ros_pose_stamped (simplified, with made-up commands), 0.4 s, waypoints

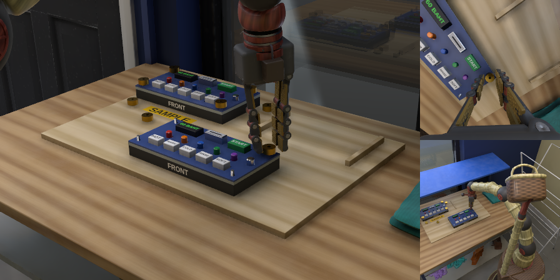R 674 266 75, 7 1 -100, 96 -26 7, 29. Base. Camera -6 -603 589, 49 76 -42, 83 -55 -3
pose: {position: {x: 0.6739, y: 0.2663, z: 0.0750}, orientation: {x: 0.794, y: 0.607, z: 0.033, w: 0.017}}
gripper: {position: 0.0293}
base: {forward: 0.0000, left: 0.0000, turn_left: 0.000}

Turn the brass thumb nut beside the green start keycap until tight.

pose: {position: {x: 0.6743, y: 0.2666, z: 0.0753}, orientation: {x: 0.429, y: 0.903, z: 0.022, w: 0.031}}
base: {forward: 0.0002, left: -0.0006, turn_left: 0.000}
